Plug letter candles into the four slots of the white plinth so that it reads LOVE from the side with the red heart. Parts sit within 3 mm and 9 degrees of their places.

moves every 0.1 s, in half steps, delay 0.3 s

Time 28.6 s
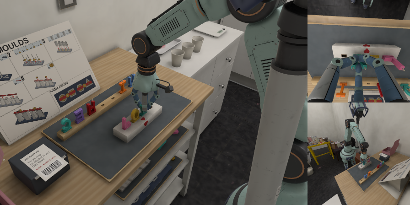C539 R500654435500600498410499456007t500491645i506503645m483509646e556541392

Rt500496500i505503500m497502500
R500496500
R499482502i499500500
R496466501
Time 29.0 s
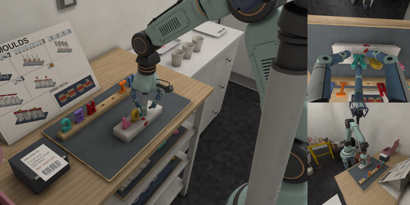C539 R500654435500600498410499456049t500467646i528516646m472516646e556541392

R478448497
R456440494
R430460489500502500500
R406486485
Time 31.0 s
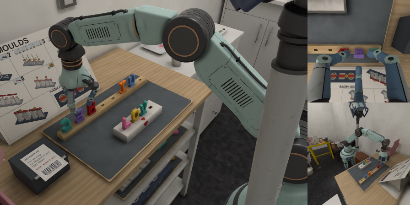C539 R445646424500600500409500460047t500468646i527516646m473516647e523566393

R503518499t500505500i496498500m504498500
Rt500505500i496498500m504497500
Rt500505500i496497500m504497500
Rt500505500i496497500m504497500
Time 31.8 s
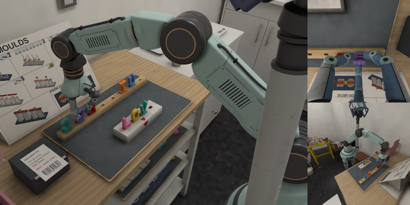C539 R445653424500600500408500460022t500482646i517510647m482510647e522568393

Rt500505500i496498500
Rt500505500i496498500
Rt500505500i495497500
Rt500499500i495497500
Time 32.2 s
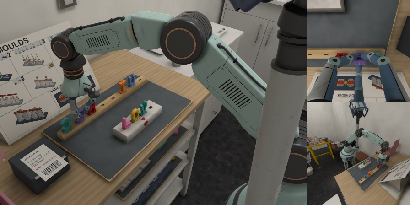C539 R445653424500600500408500460016t500488647i513507647m482510646e522568393

Ri495497500m500500501
Ri495497499
Rt500507497i493496495m507496497
Rt500514494i487493490m515491492
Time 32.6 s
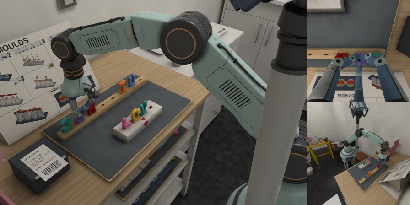C539 R445653424500600500408500460011t500490647i508505647m481511646e522568393

Rt500518491i482490486m521488488
Rm520489489
hold
Rt500514492
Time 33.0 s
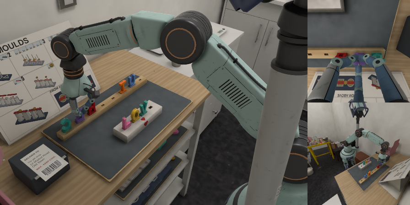C539 R445653424500600500408500460006t500494646i505503645m482510646e522568393

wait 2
R500472500
R502442501500502500500
R515422505500512500500
R532414511500528500500
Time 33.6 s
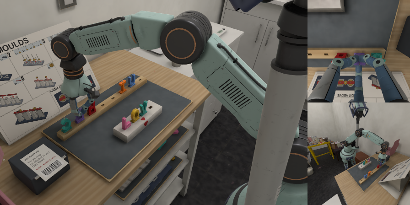C539 R445651424500600500408500460005t500494646i505503645m483510646e523567393

R547434518500556500500
R552462520500580500500
R554484520500592500500
R554494520500594500500
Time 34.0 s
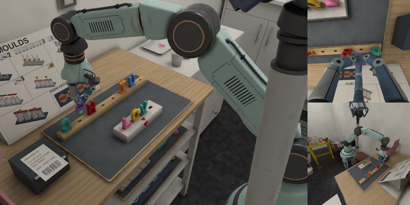C539 R451635426500600500402500482005t500494646i505503645m483510646e530559392

R554498520501592498500
R556500521501594498500
R554500520500592500500
R554500520500594500500
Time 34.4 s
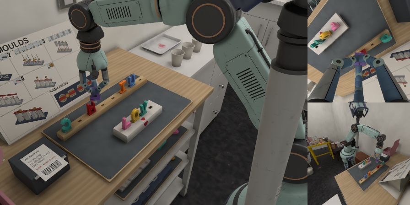C539 R463633431500600500413500550005t500494646i505503645m483510646e539552392

R552500520500592500500
R552500520501592498500
R554500520501594498500
R554500520500592500500
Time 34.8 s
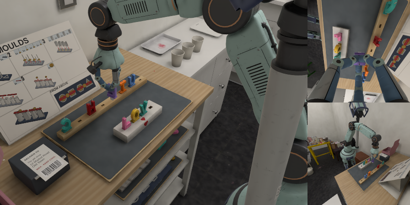C539 R475633435499600500465500594005t500494646i505503645m483510646e546546392

R554498520500594500500
R554500520501594498500
R554502520501592498500
R554506520501590498500
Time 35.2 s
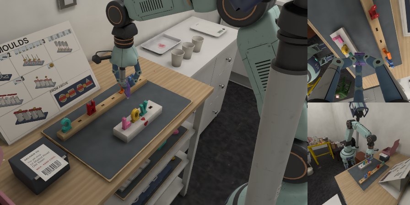C539 R485633439499600500525500597005t500494646i505503645m483510646e553542392

R560524522501580498500
R558544522500562500500
R538554513500536500500
R513552504
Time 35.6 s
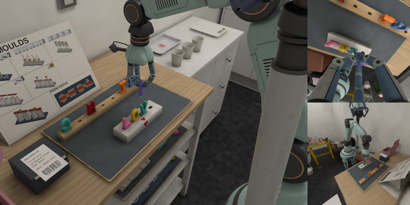C539 R499636444500600500584500554005t500494646i505503645m483510646e559540391

R500534500
hold
hold
hold
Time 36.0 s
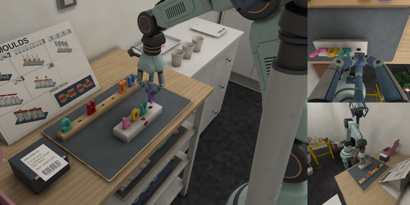C539 R504645446500600500592501540005t500494646i505503645m483510646e559541394

R501502498501498503500
R499504497500494506500
R499506497499494508500
R500508500
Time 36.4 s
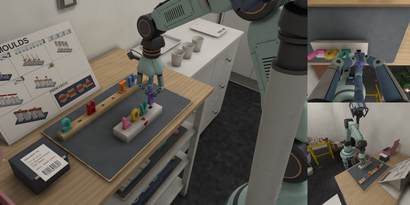C539 R504646446499600500592500540005t500494646i505503645m483510646e559541394

R500510500499498502500
R501512498
R500512500
R500512500
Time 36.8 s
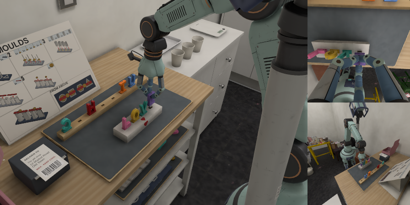C539 R503647446495600500590504543005t500494646i505503645m483510646e559541394

R500512500
R500512500
R500510500
R500506500
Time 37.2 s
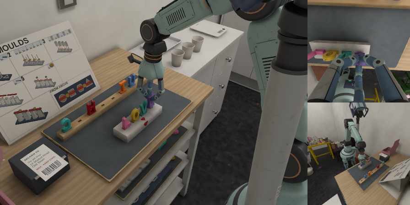C539 R503650446495600499590505544005t500494646i505503645m483510646e558541394

R500504500
hold
R500500500
hold
hold
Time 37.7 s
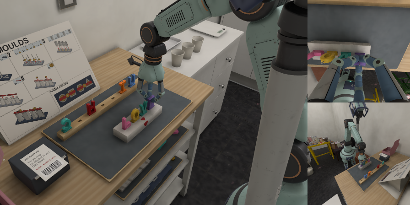C539 R503651446495600499590504544005t500494646i505503645m483510646e558542395

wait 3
R500500500t500513492i484490488m518490490
R500498500t500506495i491494493m514492493
Rt500486500i511506500m499501499
Rt500477501i522512501m490506500
Rt500476502i523515502m488507501
Rt500485501i516510501
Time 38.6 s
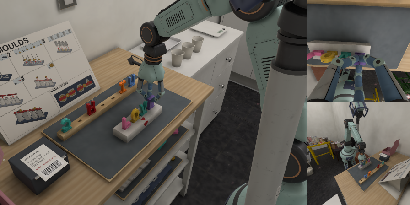C539 R503651446495600499590504544014t500487645i510504644m482510646e558542395

Rt500495500i506504500m496502500
R500498500
R500486500m501500500
R503472499
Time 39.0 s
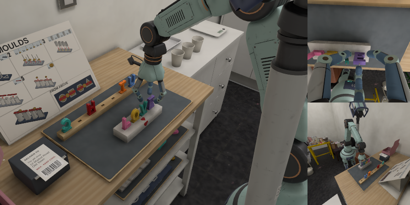C539 R503651446495600499590504544049t500467647i528516646m472516647e558542395

R503452499501500498500
R503434499
R501424498499500496500
R500424500500500494500
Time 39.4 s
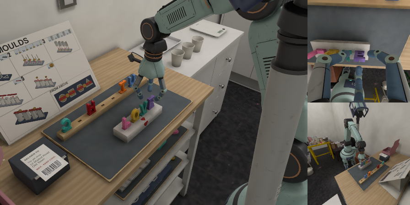C539 R504643446496600500590504544049t500468646i528516646m472516647e560540393

R500434500500500494500
R500454500
R500476500501500498500
R500492500
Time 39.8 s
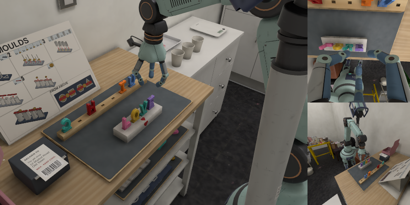C539 R504628445499600500590501544049t500468646i528516646m473516647e563537389

hold
hold
hold
hold
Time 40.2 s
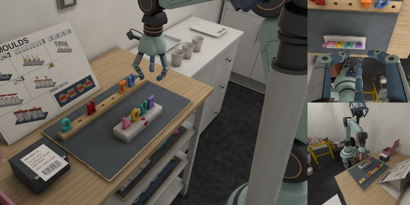C539 R504626445500600500590500544049t500468646i528516646m473516647e564537388

hold
hold
hold
hold
